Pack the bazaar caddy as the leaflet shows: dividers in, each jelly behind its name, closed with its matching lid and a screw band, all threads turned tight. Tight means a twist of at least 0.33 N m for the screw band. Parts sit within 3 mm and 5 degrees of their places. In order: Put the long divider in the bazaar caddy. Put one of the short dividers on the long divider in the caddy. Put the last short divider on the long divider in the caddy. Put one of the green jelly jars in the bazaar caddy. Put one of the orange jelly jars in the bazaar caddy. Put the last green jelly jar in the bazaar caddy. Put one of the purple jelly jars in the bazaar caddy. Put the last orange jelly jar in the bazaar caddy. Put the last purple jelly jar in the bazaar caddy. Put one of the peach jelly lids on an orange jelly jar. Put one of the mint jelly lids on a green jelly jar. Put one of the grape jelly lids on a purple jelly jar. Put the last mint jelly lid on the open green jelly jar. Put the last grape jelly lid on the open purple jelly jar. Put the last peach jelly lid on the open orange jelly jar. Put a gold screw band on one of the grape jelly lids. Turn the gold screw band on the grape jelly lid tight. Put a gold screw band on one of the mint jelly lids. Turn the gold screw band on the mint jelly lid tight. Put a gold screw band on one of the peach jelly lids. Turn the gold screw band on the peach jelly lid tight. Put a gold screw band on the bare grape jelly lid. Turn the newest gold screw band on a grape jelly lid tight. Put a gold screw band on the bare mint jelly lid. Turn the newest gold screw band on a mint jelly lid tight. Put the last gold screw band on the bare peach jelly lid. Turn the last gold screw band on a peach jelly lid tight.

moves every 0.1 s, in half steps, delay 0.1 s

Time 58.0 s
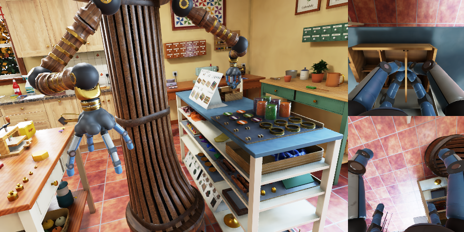C519 R428589407500600500574500568195t500390679i609500679m500609679r391500679e350525476 L624603708500600500585500448007t500514678i513499679m501487678r486500678e606511607

L496510502t501493496
Lt501493496
Lt501493496
Lt501493496
Lt501493496
Lt501493496
L496500502t501493496
L496502500t501493496
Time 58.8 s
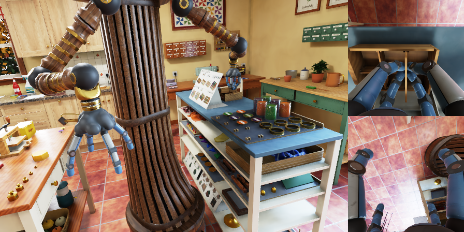C519 R428589407500600500574500568195t500390679i609500679m500609679r391500679e350525476 L624605708500600501586500448007t500514678i513499679m501487678r486500678e605512608

L496506500t501493496
L498508501t501493496
L500506500t501493496r508494496
L500504500t501493496
L496502500t501493496
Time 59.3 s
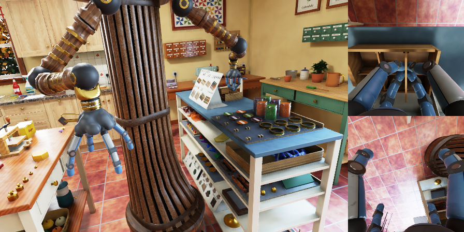C519 R428589407500600500574500568195t500390679i609500679m500609679r391500679e350525476 L624607708500600500586500448007t500514678i513499679m501487678r486501678e604513608

L494502501t502493496
L496504500t502493496
L498504501t502493496
L497504504t502492496m495511494
L497504504t502492496
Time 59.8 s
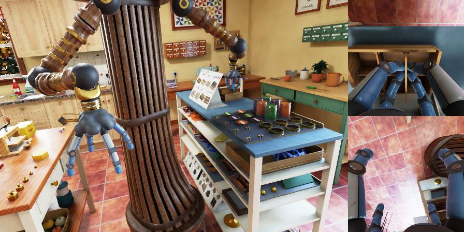C519 R428589407500600500574500568195t500390679i609500679m500609679r391500679e350525476 L624608708500600501586500448007t500514678i513499679m500487678r486501678e604513609

L499504498t502493496
L500502496t502493496
L497504499t502492496
L495504504t502492496
L496506502t502492496
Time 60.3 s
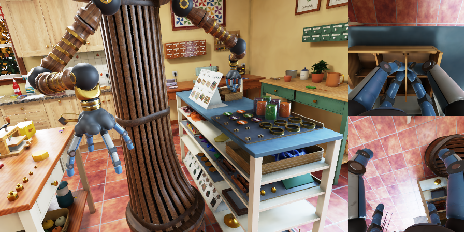C519 R428589407500600500574500568195t500390679i609500679m500609679r391500679e350525476 L624610708500600501585501448007t500514678i513499679m500487678r486501678e603514609

L497506499t502492496
Lt502492496
Lt502493495
Lt502492495
Lt502492496
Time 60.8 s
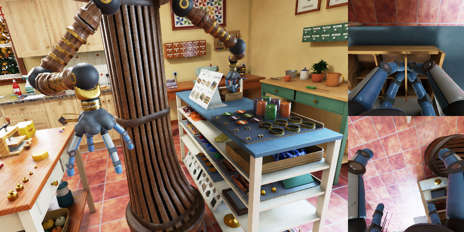C519 R428589407500600500574500568195t500390679i609500679m500609679r391500679e350525476 L624611708500600501586500448007t500514678i513499679m500487678r486501678e603514609

Lt502492496
L497502499t502492496
L498506501t502492495
L499506503t502492496
L500504504t502492496
